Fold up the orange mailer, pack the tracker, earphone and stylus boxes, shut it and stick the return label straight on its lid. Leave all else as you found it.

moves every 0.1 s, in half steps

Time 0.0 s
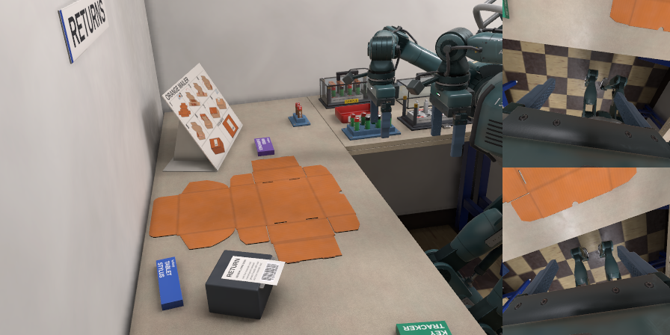C525 R580625559501600500500500600110e605581630 L601611496501600499500501600110e659562449

hold
R500496500 L500496500
R500488500e500488500 L500488500e500488500
R500478500e500476500 L500478500e500476500
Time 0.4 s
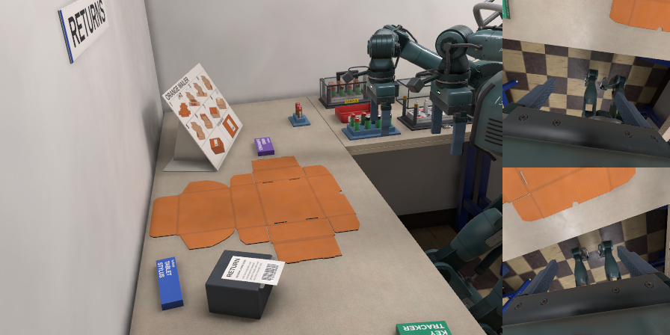C525 R580623559501600500500500600110e605580630 L601609496501600499500501600110e659561449

R500468500e500466500 L500468500e500464500
R500458500e500460500 L500458500e500460500
R500448500e502454498 L500448500e500456502
R500448500e502454498 L500448500e500456502
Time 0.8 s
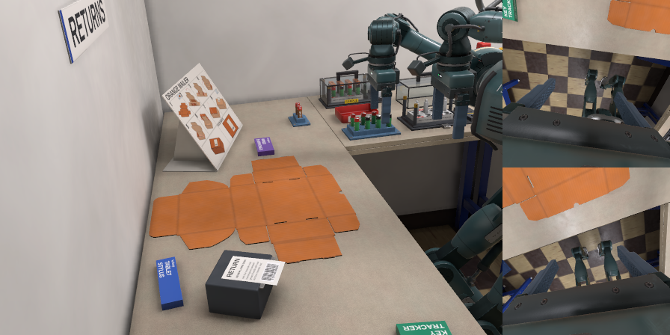C525 R580613559501600500500500600110e605571629 L601599495501600499500501600110e659552449

R500454500e500456500 L500454500e500456502
R500460500e500460500 L500460500e500458500
R500460500e500458500 L500460500e500458500
R500458500e500458500 L500458500e500458500
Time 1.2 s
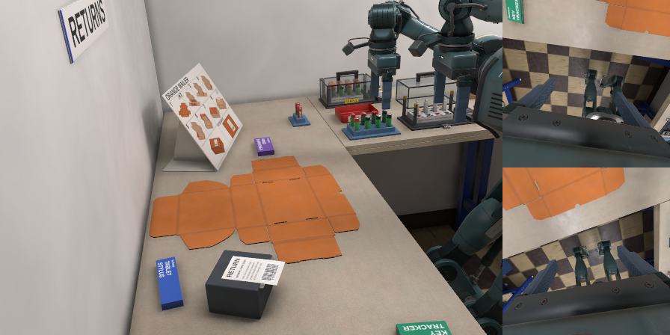C525 R580604559501600500500500600110e606562629 L601590495501600499500501600110e659543450

R500460500e500460500 L500460500e500460500
R500458500e500460500 L500460500e500460500
R500460500e500460500 L500462500e500460500
R500460500e500460500 L500460500e500460500
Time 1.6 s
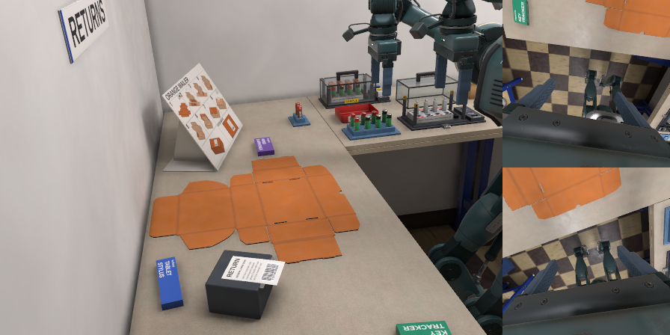C525 R580595559501600500500500600110e606553629 L601581495501600499500501600110e659534450

R500462500e500460500 L500462500e500460500
R500462500e500460500 L500462500e500460498
R500460500e500460500 L500460500e500458500
R500460500e500460500 L500458500e500460500
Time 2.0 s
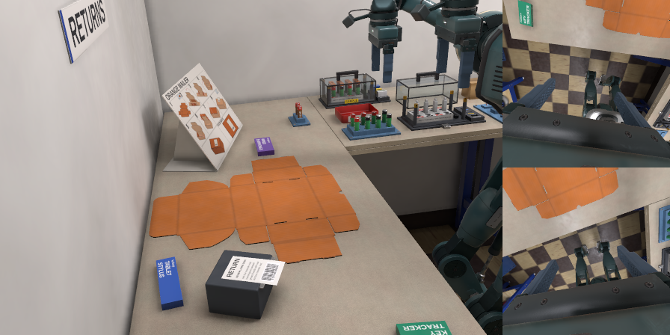C525 R580587559501600500500500600110e606545629 L601573495501600499500501600110e659526450

R500460500e500460500 L500460500e500460500
R500460500e500460500 L500462500e500460500
R500462500e500460500 L500462500e500460498
R500468500e498462500 L500466500e498460498
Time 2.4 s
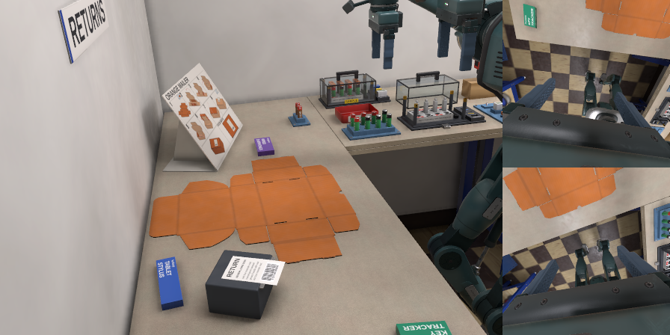C525 R580578559501600500500500600110e606536629 L601564495501600499500501600110e659517450

R500478500e498470502 L500478500e498468496
R500490500 L500490500
hold
hold
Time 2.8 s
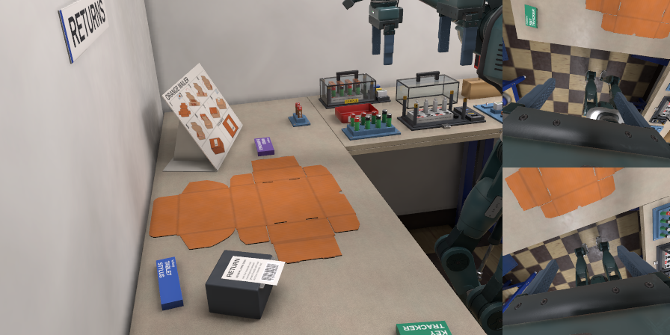C525 R580577559501600500500500600110e605532630 L601562495501600499500501600110e659513449

hold
hold
hold
B506499502
B518496506
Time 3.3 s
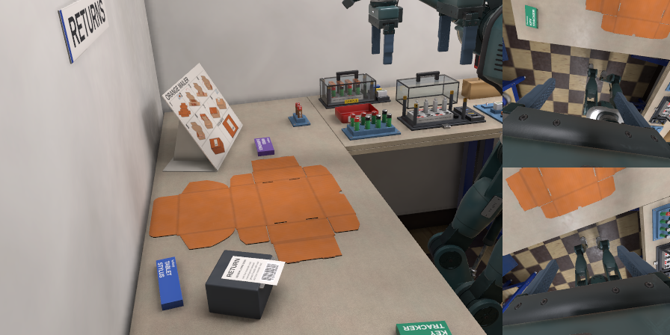C525 R580576559500600500500500600110e604532630 L601562495500600499499501600110e659513449

B532493510
B545491514
B554490516
B559489518
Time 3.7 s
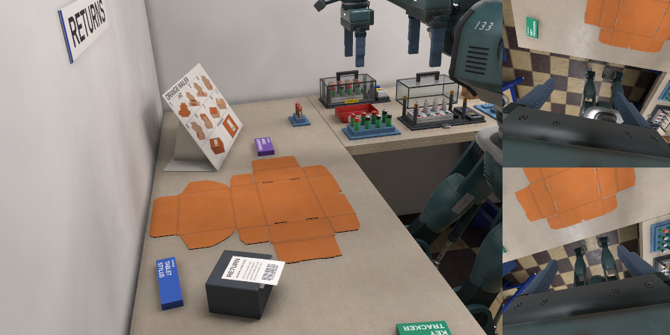C525 R559576558500600500495500600110e584532630 L583562496500600499495501600110e645513452

B559488518
B554489517
B547491515
B535493512
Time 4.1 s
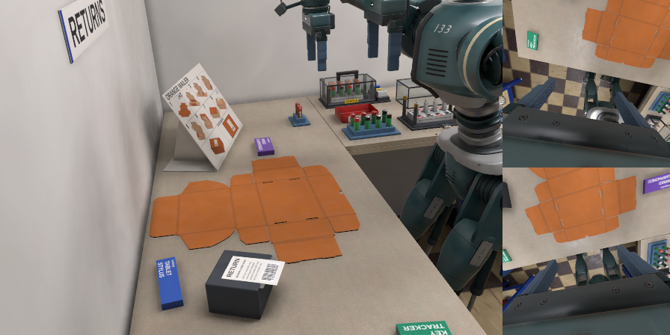C525 R536577557501600500491500600110e557532629 L563562495501600499490501600110e627513454

B521496507
hold
hold
hold
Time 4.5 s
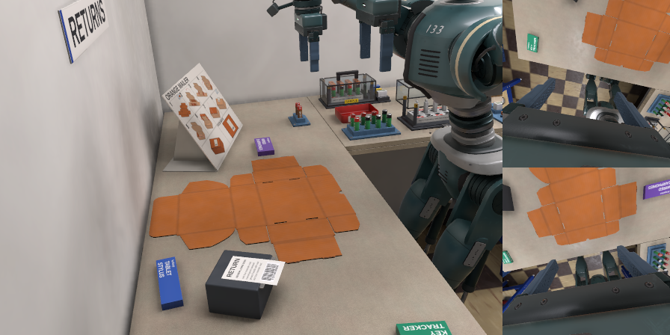C525 R534576556501600500490500599110e551532629 L561562495501600499489501599110e623513455

hold
hold
hold
hold
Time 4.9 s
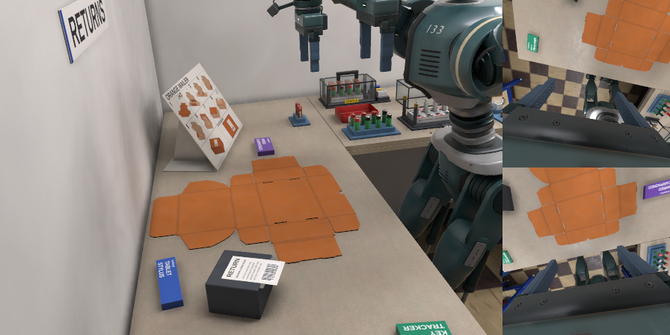C525 R534576556501600500490500599110e551532629 L561562495501600499489501599110e623513454

hold
hold
hold
R502502498498500498500
R505506491496502496500
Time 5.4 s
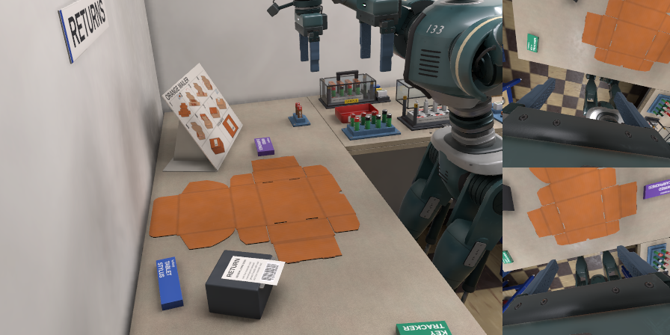C525 R534577556501600499490501599110e551532629 L561562495501600499489501599110e623513454

R508510483491504493500
R513514472487506489500e496506500
R516516464480508486500e498504502
R522518458476510484500e496508502
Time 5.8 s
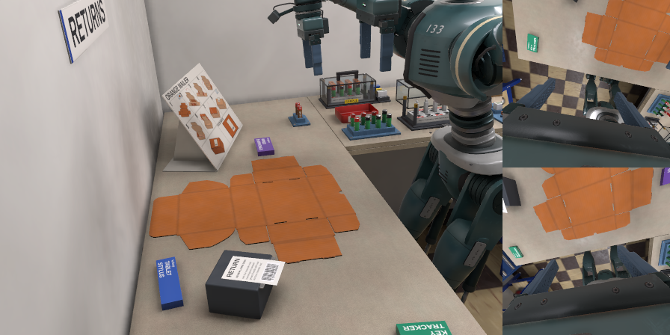C525 R536579551508599490495511599110e550534629 L561562495501600499489501599110e623513454

R525520451474514479500e492518503
R528516443471518473500e490520503
R532512436469524469500e490522503
R535506432466528463500e490522505
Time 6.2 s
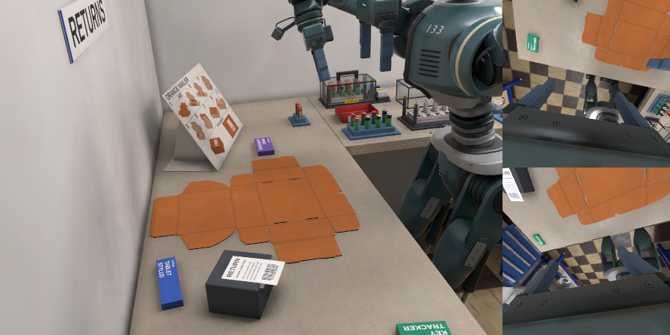C525 R542583539523592468512531595110e549538629 L561562495501600499489501599110e623513455

R537500430465534457500e489528507
R535490426465540449500e489528507
R531482426468546443500e489532507
R523472427469550435500e491530507
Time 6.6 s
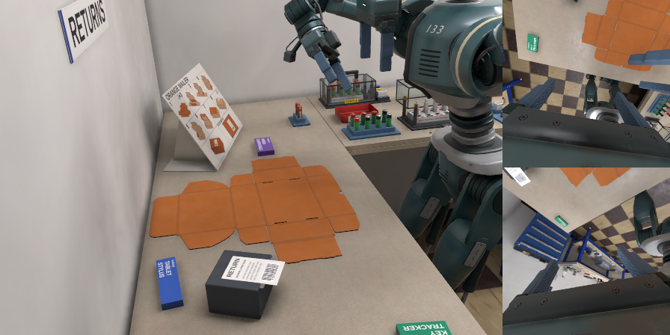C525 R550581523538569438550541576110e546543630 L561562495501600499489501599110e623513454

R513466430472556426500e491530507
R500464438477560418500e490532505
R484468445483564409500e493530507
R467478457488564405500e493532509
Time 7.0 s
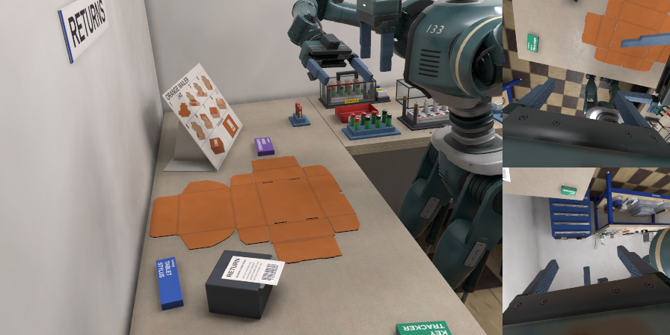C525 R550574509535533412592506539110e545549632 L561562495501600499489501599110e623513454

R452492467494566400500e493534509
R441512478497568398500e495530507
R435536491503570395500
R432562507507570395500
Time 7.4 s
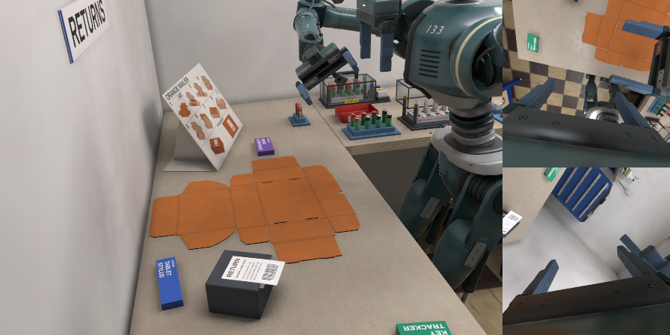C525 R538577505504516401577437493110e543556633 L561562495501600499489501599110e623513455

R438586523511570396500
R447608536515570398500
R465620550520568405500e498522504
R485632564527568411500e499518506
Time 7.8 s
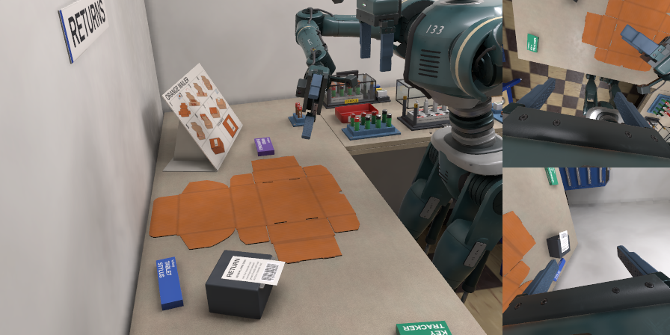C525 R527599512473537411501408462110e543563635 L561562495501600499490501599110e623513455

R504634574530566416500e500520504
R523634586534564422500e500524504 Le500504500
R540620590535558432500e500522504 Le500498500
R552604595538554440500e498516502
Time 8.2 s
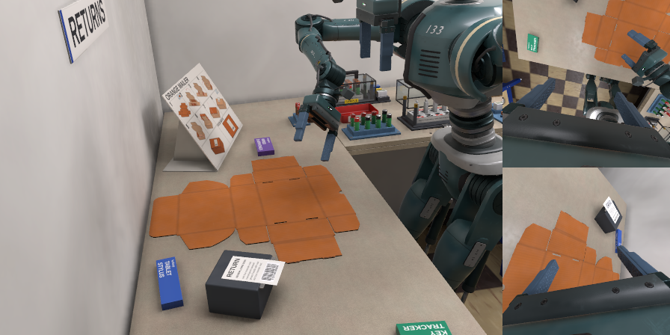C525 R532626529469573439434437459110e543568636 L561562495501600499489501599110e623513455

R560596596541550447500e500520500
R564576592540544456500e500518502
R565562588538538462500e500514502
R561546582535532468500e502512500
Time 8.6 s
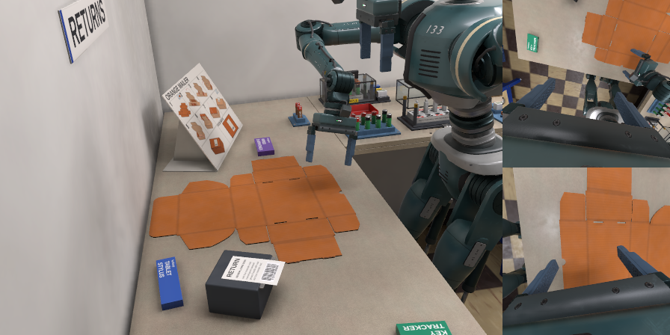C525 R546643549483594472407475473110e543572637 L561562495501600500489501599110e623513455

R556532573533526472500e500510504
R546522560528522479500e500510502
R539516548524516483500e500510498
R530508537519512488500e500506500
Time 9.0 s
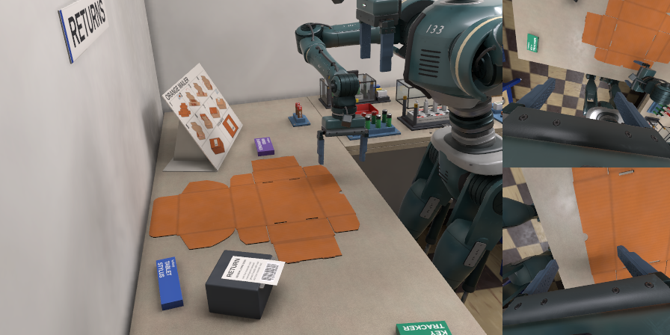C525 R556649563496600494401496486110e543575637 L561562495501600500489501599110e623513455

R521506524511508493500
R509502511506504495500
R502500504502500498500
hold
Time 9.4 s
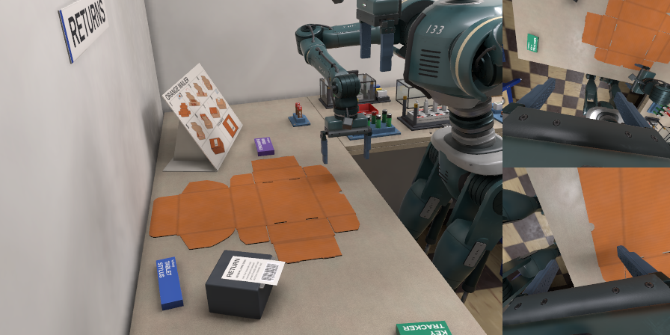C525 R559649566500600500401500490110e543575638 L561562495501600499489501599110e623513455

hold
hold
L498502498502500500500
L495502494504500502500
L491504489509498505500
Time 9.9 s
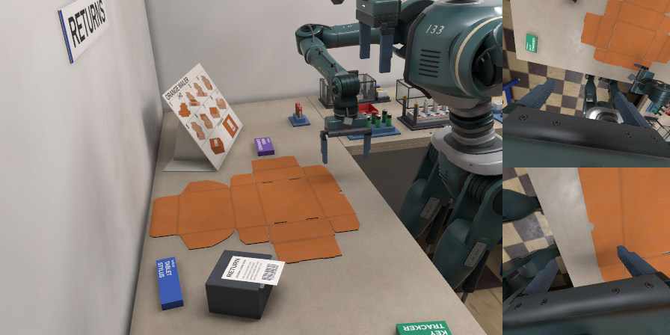C525 R559649566500600500401500490110e543575638 L560562494500600502489498599110e623514454

L488506483513496507500e512518481
L484510478517496508500e516522476
L479512474521496510500e515530472
L477516470523496512500e517538466
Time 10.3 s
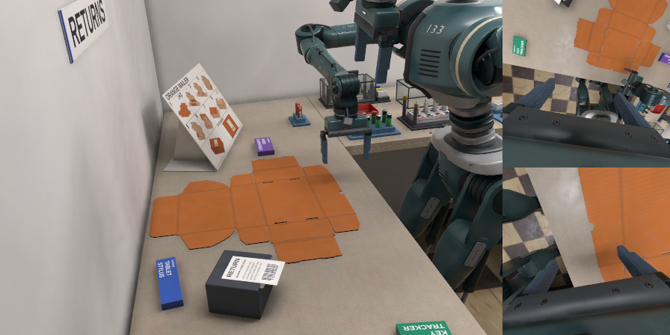C525 R559649566500600500401500490110e543575638 L557565489493599515487484598110e626519449

L474520466526496513500e518546464
L470524463528494515500e518552462
L468530461530494515500e518562460
L466538459532494517500e518570460
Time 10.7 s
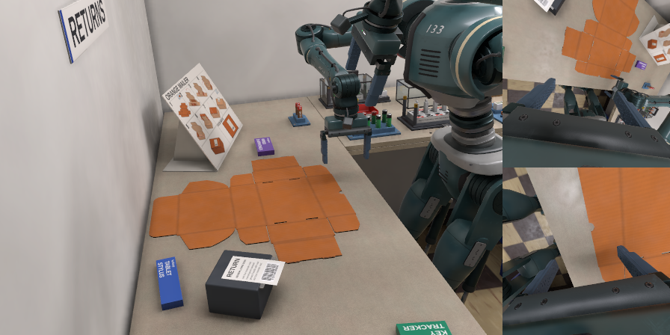C525 R559649566500600500401500490110e543575638 L550571481482592536486462591110e630530440

L463546458534492519500e518578462
L462554460534490521500e518586464
L460564464535490523500e515594468
L459572470535490523500e507602473
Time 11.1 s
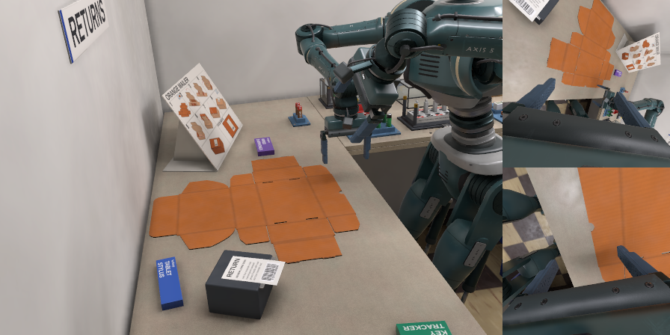C525 R559649566500600500401500490110e543575638 L542583474466575556489437577110e634548433

L456580480532490521500e504608479
L455588491532490521500e501610486
L454598505532490521500e496616496
L454600521530492519500e488618505
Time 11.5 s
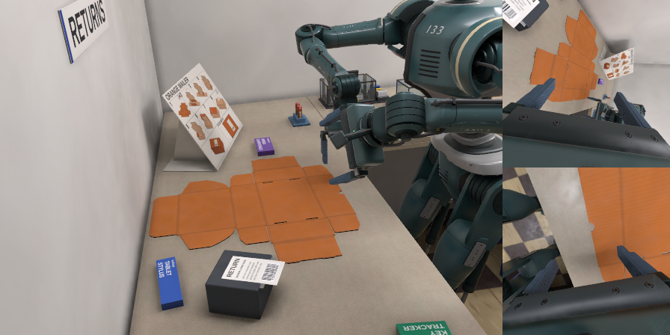C525 R559649566500600500401500490110e543575638 L532603473452553570495419558110e634572430

L455604531522496518500e477614514
R500502500 L454602537508506517500e462604522
L455598547498516516500e445592528
L453588565492524517500e431576533
